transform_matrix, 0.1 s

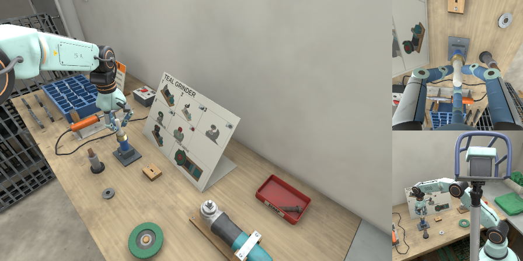R 497 351 167, 1 0 -100, -91 41 -1, 19, tips 0 -18 144, 15 8 144, -15 9 144. Base. Camera 277 -270 664, 54 53 -66, 71 -70 1
matrix: -0.406 -0.914 0.009 0.497 -0.914 0.406 0.004 0.351 -0.007 -0.006 -1.000 0.167; gripper: 0.019; thumb: 0.000 -0.018 0.144; index: 0.015 0.008 0.144; middle: -0.015 0.009 0.144
base: 0.000 0.000 0.000

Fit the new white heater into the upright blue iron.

matrix: -0.406 -0.914 0.009 0.497 -0.914 0.406 0.004 0.351 -0.008 -0.006 -1.000 0.167; gripper: 0.033; thumb: 0.000 -0.024 0.145; index: 0.021 0.012 0.146; middle: -0.021 0.012 0.146
